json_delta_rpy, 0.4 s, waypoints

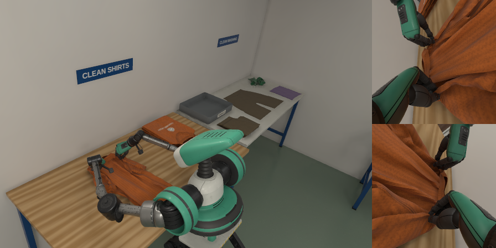R 735 -61 838, 31 -20 -93, 42 91 -5, 0, tips 15 41 125, 20 54 126, 2 52 127, -12 47 122, -28 49 110. L 732 133 833, 34 16 -93, -44 90 0, 0, tips 14 -38 125, 20 -52 126, 4 -50 126, -12 -47 122, -27 -49 110. Base. Camera -367 821 1964, 50 -70 -51, -77 -63 11

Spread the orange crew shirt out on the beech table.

{"right": {"position": {"x": -1.6, "y": -3.8, "z": 35.7}, "rotation": {"roll": 1.2, "pitch": -0.8, "yaw": 0.0}, "thumb": {"thumb_x": 3.9, "thumb_y": 34.3, "thumb_z": -17.4}, "index": {"index_x": -1.0, "index_y": -19.5, "index_z": -9.1}, "middle": {"middle_x": 2.4, "middle_y": -13.2, "middle_z": -7.2}, "ring": {"ring_x": 0.0, "ring_y": -0.1, "ring_z": 0.0}, "little": {"little_x": 0.1, "little_y": 0.0, "little_z": 0.0}}, "left": {"position": {"x": -1.6, "y": 3.8, "z": 37.3}, "thumb": {"thumb_x": 4.5, "thumb_y": -34.7, "thumb_z": -16.7}, "index": {"index_x": -0.4, "index_y": 20.4, "index_z": -8.7}, "middle": {"middle_x": 1.0, "middle_y": 10.8, "middle_z": -5.7}, "ring": {"ring_x": 0.0, "ring_y": 0.1, "ring_z": 0.0}, "little": {"little_x": 0.1, "little_y": 0.0, "little_z": 0.0}}, "base": {"forward": 0.2, "left": 0.1, "turn_left": 0.0}}
